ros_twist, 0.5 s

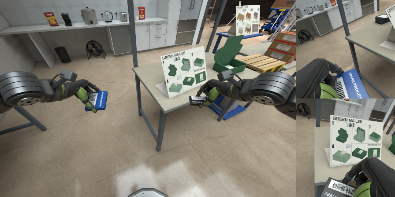R 449 -226 231, 16 37 -91, 98 -15 11, 27, tips 12 15 124, 17 68 125, 6 45 62, -10 43 56, -22 42 50. L 440 214 238, 15 -38 -91, -99 -13 -11, 63, tips 15 6 124, 15 -99 126, 6 -45 62, -10 -43 56, -22 -42 51. Base. Head 0 43. Camera 103 -2 556, 73 0 -68, 0 -100 0

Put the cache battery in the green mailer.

right_twist: {linear: {x: 0.000, y: 0.000, z: 0.000}, angular: {x: 0.00, y: 0.00, z: 0.00}}
right_gripper: {position: 0.012}
right_thumb: {thumb_x: 0.003, thumb_y: 0.000, thumb_z: 0.002}
right_index: {index_x: 0.000, index_y: 0.000, index_z: 0.000}
right_middle: {middle_x: 0.000, middle_y: 0.000, middle_z: 0.000}
right_ring: {ring_x: 0.000, ring_y: 0.000, ring_z: 0.000}
right_little: {little_x: 0.000, little_y: 0.000, little_z: 0.000}
left_twist: {linear: {x: 0.000, y: 0.000, z: 0.000}, angular: {x: 0.00, y: 0.00, z: 0.00}}
left_gripper: {position: 0.048}
left_thumb: {thumb_x: 0.000, thumb_y: 0.000, thumb_z: 0.000}
left_index: {index_x: 0.000, index_y: 0.000, index_z: 0.000}
left_middle: {middle_x: 0.000, middle_y: 0.000, middle_z: 0.000}
left_ring: {ring_x: 0.000, ring_y: 0.000, ring_z: 0.000}
left_little: {little_x: 0.000, little_y: 0.000, little_z: 0.000}
cmd_vel: {linear: {x: -0.037, y: -0.090}, angular: {z: 0.044}}
head: {pan: 0.00, tilt: 0.00}
